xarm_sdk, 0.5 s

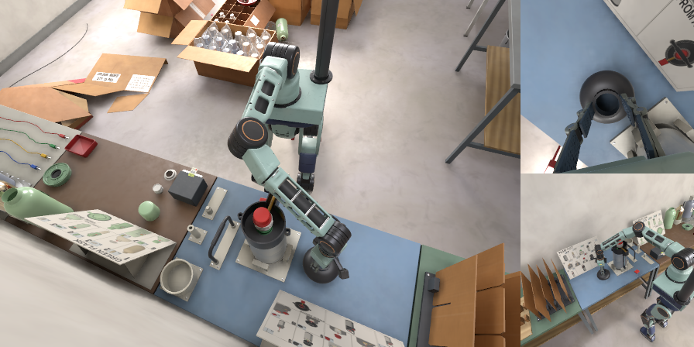R 568 249 64, 0 -1 -100, 80 -60 1, 59. Base. Camera 809 174 1071, -47 -20 -86, -24 97 -9
arm.set_servo_cartesian([567.8, 248.8, 64.3, 179.7, 0.2, 52.9])
arm.set_gripper_position(362)
base.move(0.0, 0.0, 0.0)

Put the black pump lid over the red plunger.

arm.set_servo_cartesian([568.6, 248.0, 120.9, 179.7, 0.1, 53.4])
arm.set_gripper_position(295)
base.move(0.0, 0.1, 0.0)
